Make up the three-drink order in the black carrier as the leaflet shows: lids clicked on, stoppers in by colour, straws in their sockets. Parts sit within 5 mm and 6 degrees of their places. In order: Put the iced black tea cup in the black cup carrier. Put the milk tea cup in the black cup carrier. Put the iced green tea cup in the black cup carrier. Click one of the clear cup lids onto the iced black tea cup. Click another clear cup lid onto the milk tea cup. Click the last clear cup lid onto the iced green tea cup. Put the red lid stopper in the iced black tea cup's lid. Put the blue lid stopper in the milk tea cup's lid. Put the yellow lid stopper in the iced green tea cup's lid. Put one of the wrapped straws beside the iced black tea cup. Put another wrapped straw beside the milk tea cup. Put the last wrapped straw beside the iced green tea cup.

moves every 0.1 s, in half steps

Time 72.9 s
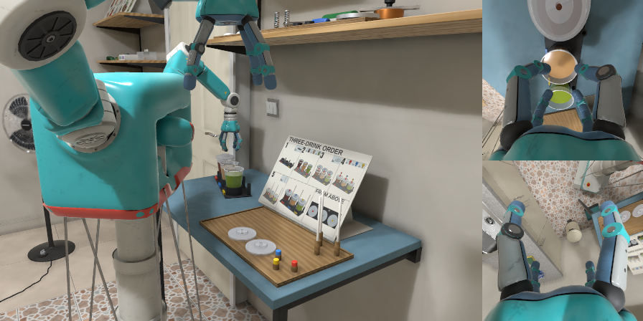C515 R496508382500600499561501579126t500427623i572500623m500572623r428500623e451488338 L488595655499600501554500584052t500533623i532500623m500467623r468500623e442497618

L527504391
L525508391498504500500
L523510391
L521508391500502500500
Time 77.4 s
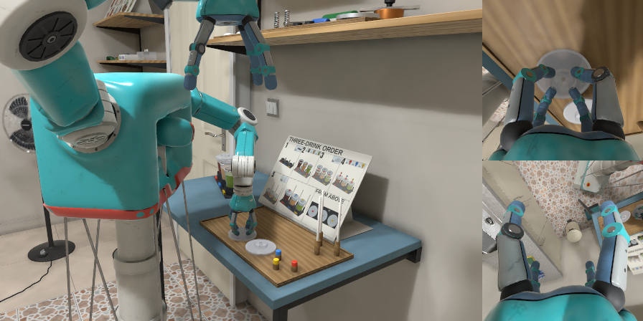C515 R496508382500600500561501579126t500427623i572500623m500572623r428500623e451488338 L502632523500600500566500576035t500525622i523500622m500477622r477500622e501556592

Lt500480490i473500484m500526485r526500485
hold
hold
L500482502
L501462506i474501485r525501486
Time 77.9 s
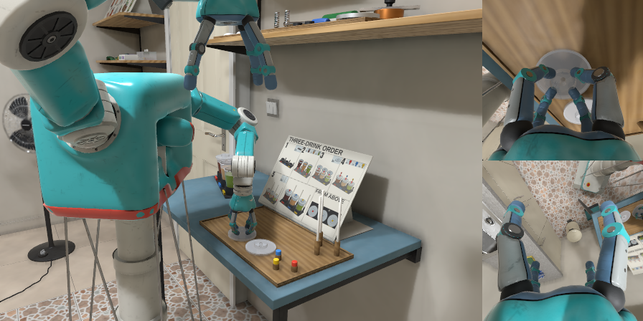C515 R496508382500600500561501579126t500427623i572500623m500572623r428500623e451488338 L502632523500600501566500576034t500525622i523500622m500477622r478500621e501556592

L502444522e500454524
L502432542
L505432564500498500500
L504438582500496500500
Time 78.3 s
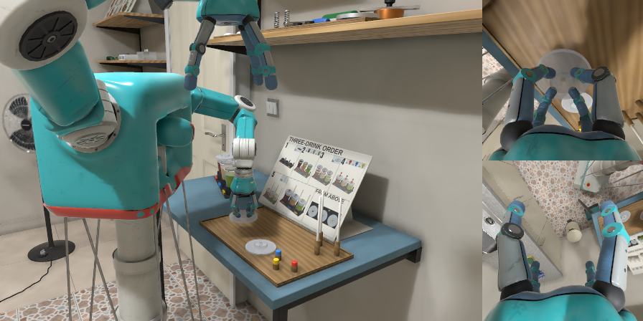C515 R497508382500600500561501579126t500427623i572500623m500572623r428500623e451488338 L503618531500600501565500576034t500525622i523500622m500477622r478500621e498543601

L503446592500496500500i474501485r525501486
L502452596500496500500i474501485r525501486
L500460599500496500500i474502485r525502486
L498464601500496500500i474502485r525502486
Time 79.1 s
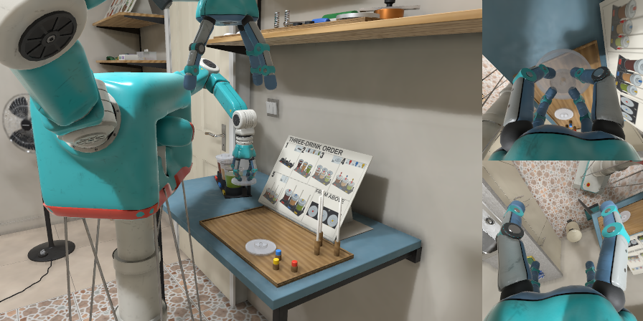C515 R496508382500600500561501579126t500427623i572500623m500572623r428500623e451488338 L503603572500600501561500579034t500525622i523500622m500477622r478500621e462510620

L489474604500496500500i474502484r525502486
L487474604500496500500i474502484r525503486
L482474602500496500500i474503485r525503486
L480476601500496498500i474503485r525503486e445470490
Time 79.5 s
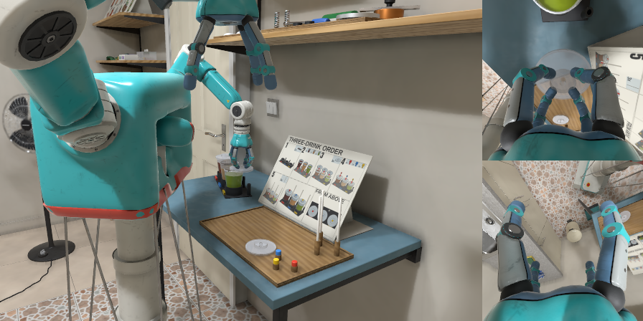C515 R496508382500600500561501579126t500427623i572500623m500572623r428500623e451488338 L500598597500600500558500582034t500525622i523500621m500477622r477500621e448498618

L478478603500496498500t500481490i474503485r525503486e453476489
L478478603500496500500i474503485r525503486
L474482603500496500500i474503485r525503486
L472486601500496500500i474503485m501525486r525503486
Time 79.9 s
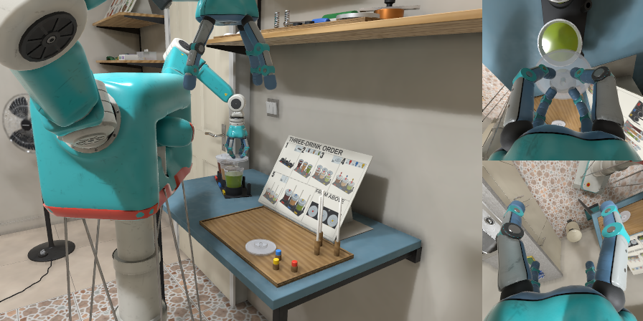C515 R496508382500600500561501579126t500427623i572500623m500572623r428500623e451488339 L496594620500600500555500584034t500524622i523500621m500477622r477500621e439493616

L468494600502496500500i474503485m501525486r525503486
L468502596502496500500i474503485r525503486
L474518581i474503485r525504486
L482532558500498500500i474504485r525504486
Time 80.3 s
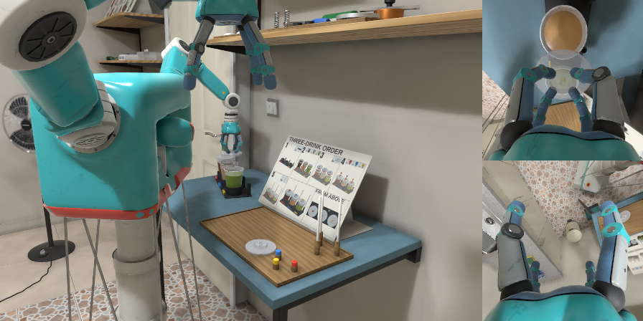C515 R496508382500600500561501579126t500427623i572500623m500572623r428500623e451488339 L490595640500600500553500585034t500524622i523500621m500477622r477500621e439494616

L489536531i474504485r525504486
L495532511i474504485r525504486
L498518502i474504485m501524487r525504486
L498506500i474504485m501524487r525504486
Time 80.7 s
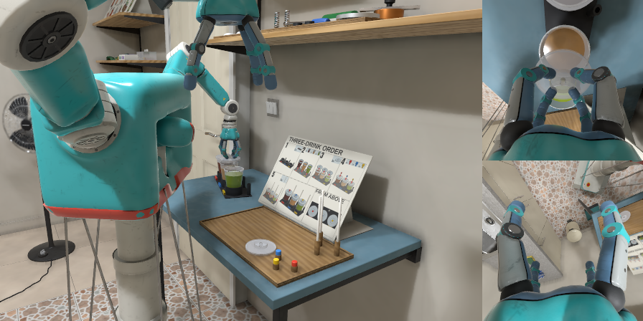C515 R496508382500600500561501579126t500427623i572500623m500572623r428500623e451488339 L488602644500600500552500585034t500524622i523500621m500477622r477500621e443497618

Li474504485m501524487r525504486
Lt500481490i474504485m501524487r525504486
Li474504485m501524487r525504486
Li474504485m501524487r525504486
Li474504485m501524487r525504486
Li474504485m501524487r525504486
Lt500480490i474504485m501524487r525504486
L501498506502500500500i474504485m501524487r525504486
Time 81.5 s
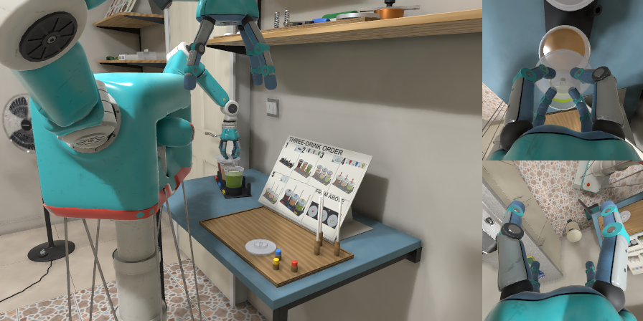C515 R496508382500600500561501579126t500427623i572500623m500572623r428500623e451488339 L488603645500600501552500585034t500524622i523500621m500477622r477500621e443497618

L501500514506500501500i474504485m501524487r525504486
L498506520508500503500i474504485m501524487r525504486
L495510525510500503500i474504485m501524487r525505486
L492510521508500501500i474505485m501524487r525505486
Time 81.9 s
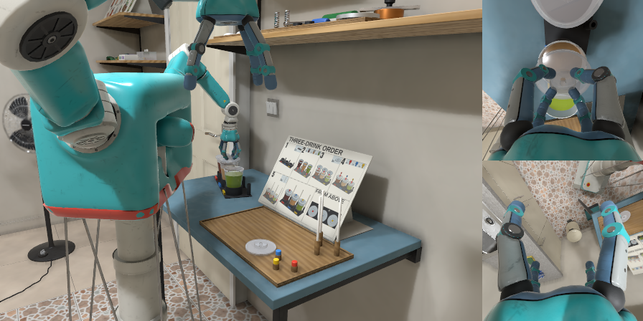C515 R496508382500600500561501579126t500427623i572500623m500572623r428500623e451488339 L488604649498600507552495585034t500524622i523500621m500477622r477500621e444498618

L495510513506500501500i474505485m501524487r525505486
L497512508i474505485m501524487r525505486
L498510504i474505485m501524488r525505486
L498506504i474505485m501524488r525505486
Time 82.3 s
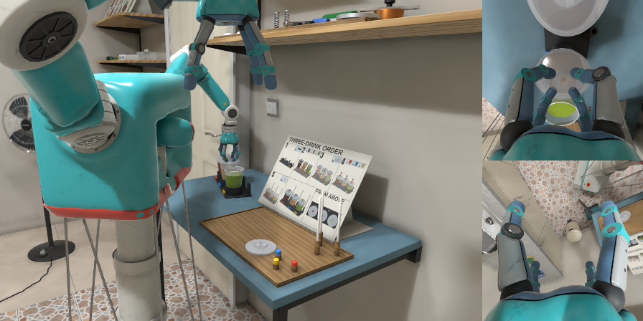C515 R496508382500600500561501579126t500427623i572500623m500572623r428500623e451488339 L487607651498600509552494585034t500524622i523500621m500477622r477500621e446500619

L499502506498500498500i474505485m501524488r525505486
L498502504494500499500i474505485m501524488r525505486
L498504502492500497500i474505485m501523488r525505486
L498504502490500497500i474505485m501523488r525505486
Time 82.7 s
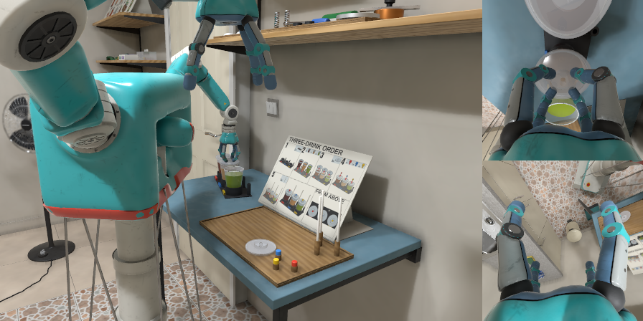C515 R496508382500600500561501579126t500427623i572500623m500572623r428500623e451488339 L487608651499600504552497586034t500524622i522500621m500477622r477500621e447501619

L500506502492500497500i474505485m501523488r525505486
L500506502494500499500i474505485m501523488r525505486
L500504500498500498500i474505486r525505486
Li474505486m501523489r525505486
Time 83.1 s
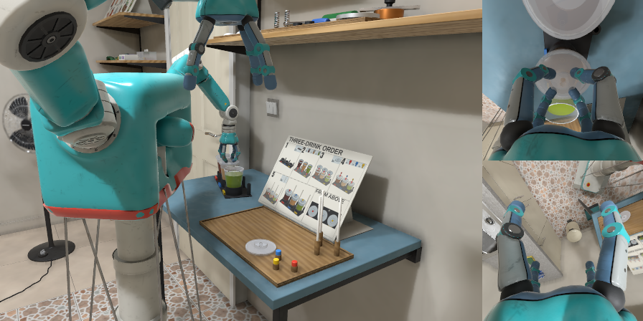C515 R496508382500600500561501579126t500427623i572500623m500572623r428500623e451488339 L487608652499600500552500586034t500524622i523500621m500477621r477500621e448502620

Li474505486m501523489r525505486
Li474505485m501523489r525505486
Li474505485m501523489r525505486
L500502500i474505486m501523489r525505486
L500508500i474505486m501523489r525505486
L500516500t500479489i474505485m501523489r525506486
L500522500t500480490i474506485m501522489r525506486
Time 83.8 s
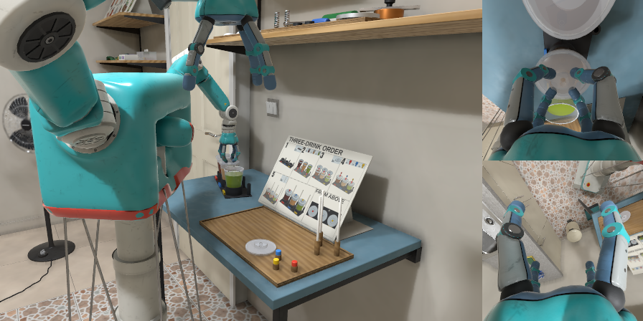C515 R496508382500600500561500579126t500427623i572500623m500572623r428500623e451488339 L487609652500600501552499586034t500524621i523500621m500477621r477500621e448502620

L500528500t500482491m500526485
L500530500
L500528500
L500520500
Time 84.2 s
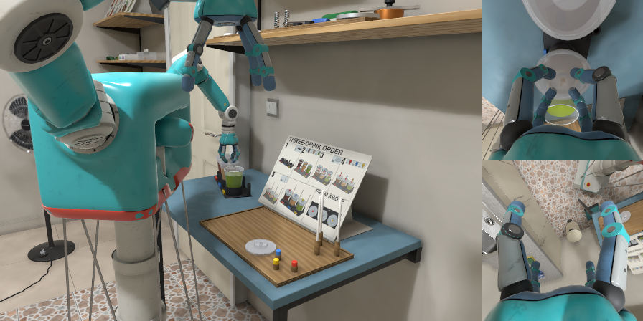C515 R496508381500600500561500579126t500427623i572500623m500572623r428500623e451488338 L487609652500600501551499586034t500524621i523500621m500477620r477500621e448502620

L500510500
L500500500
L500490498
L500484498
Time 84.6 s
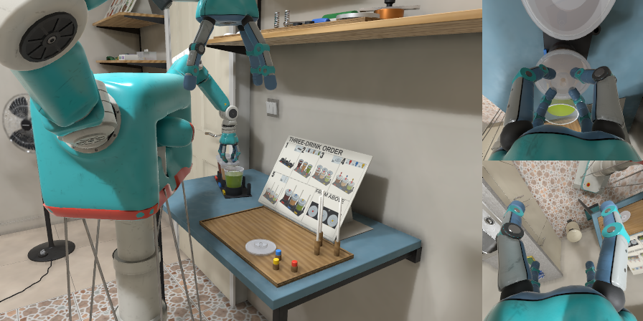C515 R496508383500600499561501579126t500427623i572500623m500572623r428500623e451489339 L487609652500600500552500586034t500524621i523500621m500477621r477500621e447502620

L500480500
hold
hold
hold
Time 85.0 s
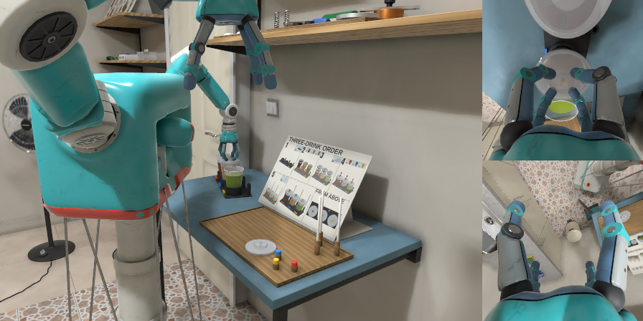C515 R496508382500600500561501579126t500427623i572500623m500572623r428500623e451488339 L487607652500600501552500586034t500524621i523500621m500477621r477500621e447501619

hold
hold
L498502498
L498506500
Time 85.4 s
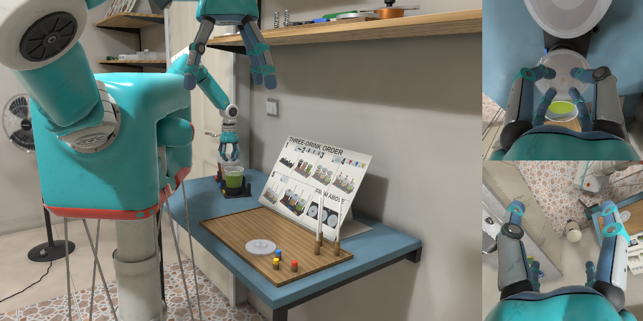C515 R496508382500600500561501579126t500427623i572500623m500572623r428500623e451488339 L487607651500600501552500586034t500524621i523500621m500477621r477500621e447501619

L498506500
L500504500
L500502500
L498498500
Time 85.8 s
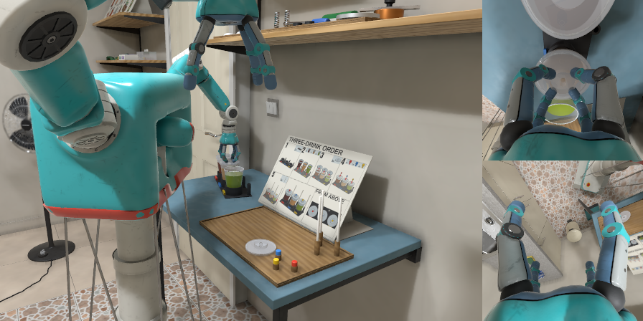C515 R496508382500600500561501579126t500427623i572500623m500572623r428500623e451488339 L487609652500600501552500586034t500524621i523500621m500477621r477500621e448502620

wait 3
Lt500490496i486500494m500514494r514500494
L500496500t500499500i499500500m500501500r501500500
Lt500501500i501500500m500499500r499500500
L500496500t500502500i502500500m500498500r498500500
Lt500503500i503500500m500497500r497500500
L500492500
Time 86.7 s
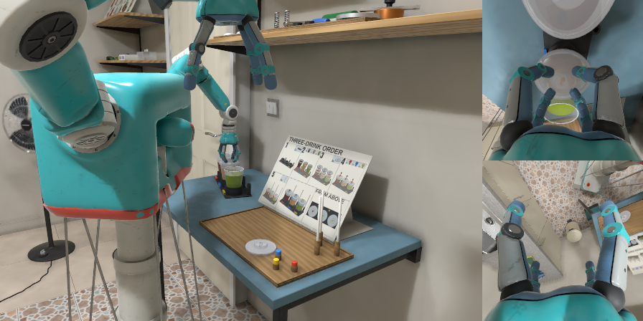C515 R496508382500600500561501579126t500427623i572500623m500572623r428500623e451488339 L487608651500600501552500586040t500528622i526500621m500474621r474500621e448501620

L498478500
L500466496t500502501i503500501m500497501r496500501
L506454483t500503501i504500501m500496501r496500501
L517450468500502500500i504500501m500496501r496500501e471482493
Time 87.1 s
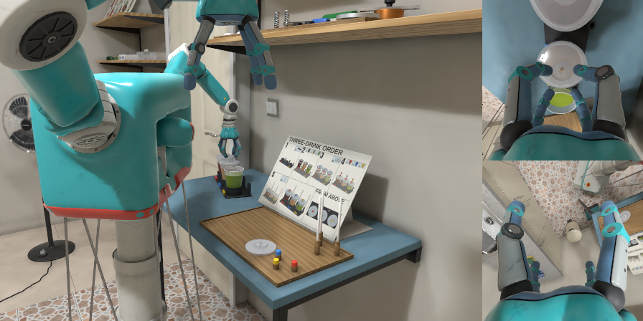C515 R496508382500600499561501579126t500427623i572500623m500572623r428500623e451488339 L488601649500600501552499586047t500531623i530500622m500470622r470500622e444498618

L530458443i503500501m500497501r497500501e479486494
L540472421498502500500t500501500i502500501m500498501e491488495
L543484411498504502500t500501500e502496498
L547490407i501500500m500499500r499500500
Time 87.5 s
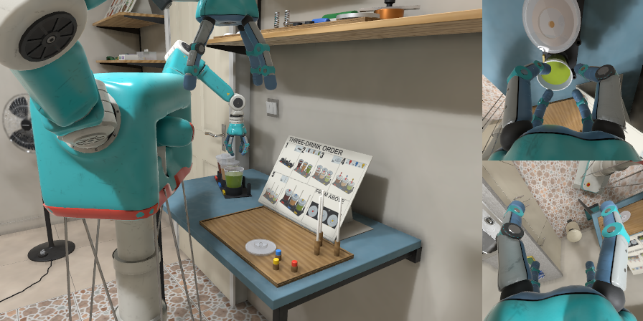C515 R496508382500600499561501579126t500427623i572500623m500572623r428500623e451488339 L497595632499600501554500584051t500532623i532500623m500468623r468500623e441495617

L546498403500504500500m500499500
L544502403
L542506403498502500500
L542508403498504500500
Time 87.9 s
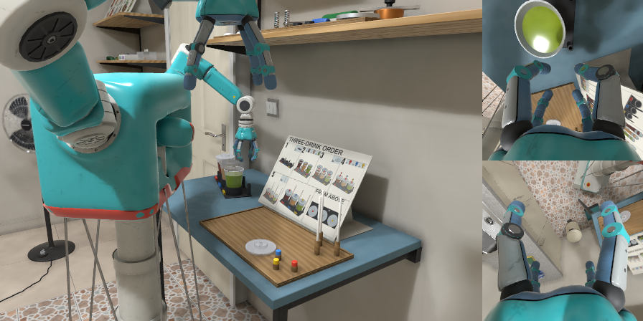C515 R496508382500600500561501579126t500427623i572500623m500572623r428500623e451488339 L507596611500600500556500583052t500532623i532500623m500467623r468500623e447498618

L540508401
L538508402500502500500
L536508400500504500500
L532510400
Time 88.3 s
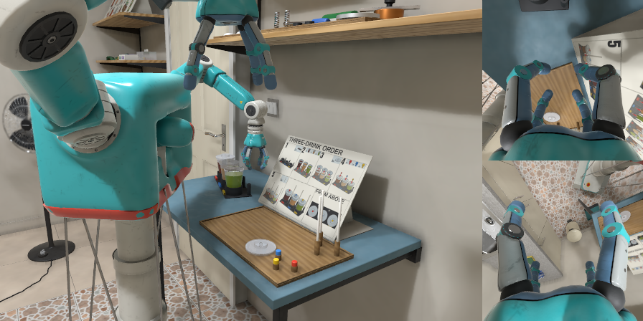C515 R496508382500600500561501579126t500427623i572500623m500572623r428500623e451488339 L515598589500600501558499581052t500532623i532500623m500467623r468500623e458506620

L530510398500504502500e572542495
L530510398e579542488
L526508399500504500500e580542480
L522510397
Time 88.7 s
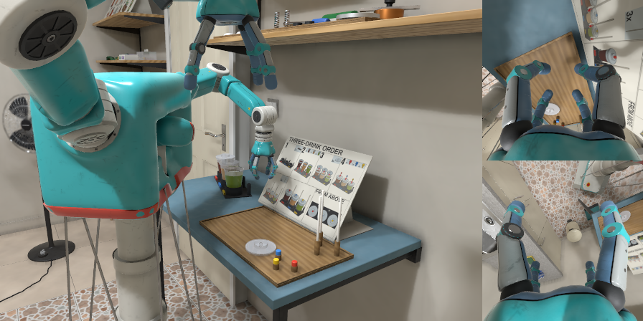C515 R496508382500600500561501579126t500427623i572500623m500572623r428500623e451488338 L521600567500600501560500580052t500532623i532500623m500467623r468500623e475515617

L517510396498504500500
L515508396
L511508394500504500500
L507510395
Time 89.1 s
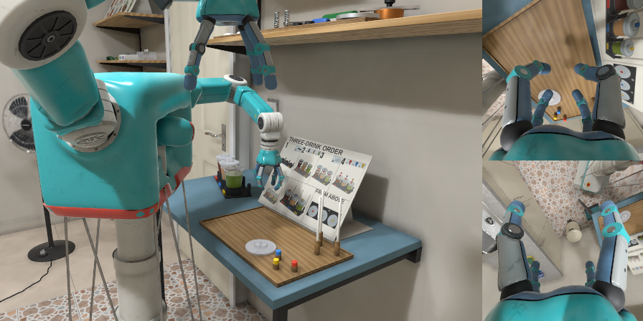C515 R496508382500600499561501579126t500427623i572500623m500572623r428500623e451488338 L524603544500600500562500578052t500532623i532500623m500467623r468500623e492525609

L501512393500504500500e576540434
L495514396e569534431
L489516397500504500500
L484520399
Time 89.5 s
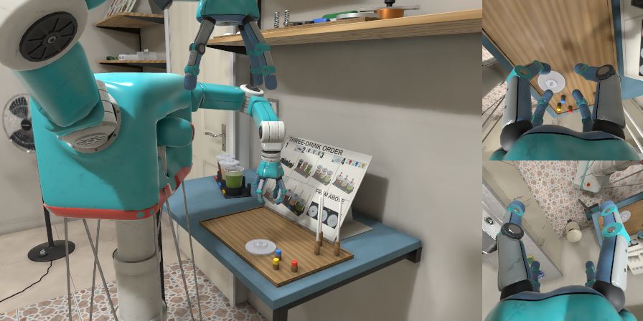C515 R496508382500600500561501579126t500427623i572500623m500572623r428500623e451488338 L523606521499600501564500577052t500532623i532500623m500467623r468500623e508534593

L476528402500502498500
L472536406500502498500
L472544426500504500500
L477552448
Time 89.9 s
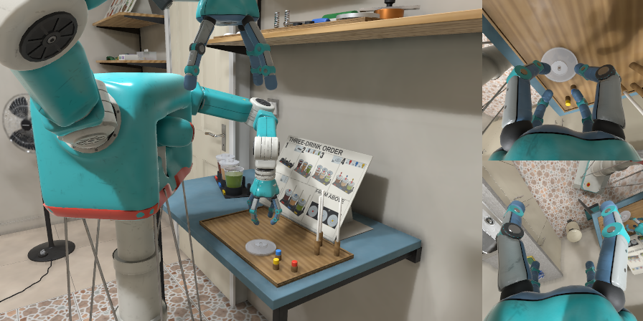C515 R496508382500600500561501579126t500427623i572500623m500572623r428500623e451488339 L517615503500600501566500575052t500532623i532500623m500467623r468500623e516545576

L485548473
L493538491
L498520500
hold
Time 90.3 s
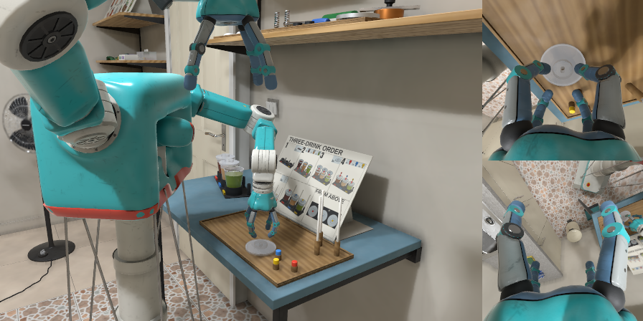C515 R496508382500600500561501579126t500427623i572500623m500572623r428500623e451488339 L516622501500600501566500575052t500532623i532500623m500467623r468500623e515551571

L500498500
hold
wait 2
L498508500e500502498
L498522500e498510496
